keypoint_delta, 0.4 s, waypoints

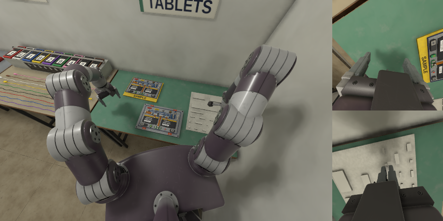R 357 666 343, 21 98 -4, -24 1 -97, 9. L -363 636 472, 0 100 1, 75 -1 67, 94. Base. Camera 723, 0 85 52, 100 0 0

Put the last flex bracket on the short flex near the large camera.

R338499518497501496500501504 L500500500 B500500500
